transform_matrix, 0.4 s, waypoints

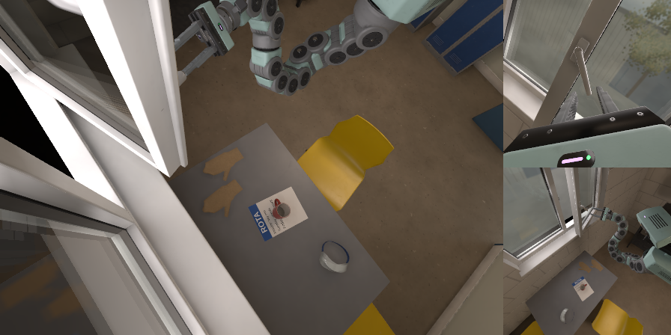R 748 -123 1654, 96 27 -6, 24 -68 69, 44. Base. Camera 952 255 2171, -33 -13 -93, -78 60 19
matrix: -0.145 0.237 0.961 0.748 0.680 -0.681 0.271 -0.123 0.718 0.693 -0.063 1.654; gripper: 0.044
base: 0.000 0.000 0.000

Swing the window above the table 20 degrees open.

done
